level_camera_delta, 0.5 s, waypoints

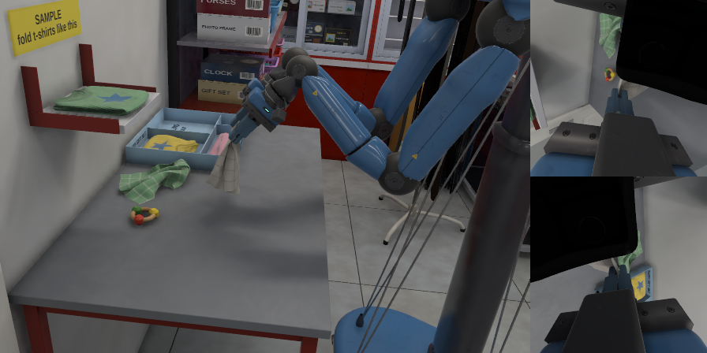R -48 418 1182, -65 75 -13, -76 -65 0, 6. L -45 412 1074, -65 76 1, 76 65 0, 4. Base. Camera 1443, 3 43 90, 100 -7 0

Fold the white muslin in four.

R498516497469513485499 L486488505469513485502 B500500500
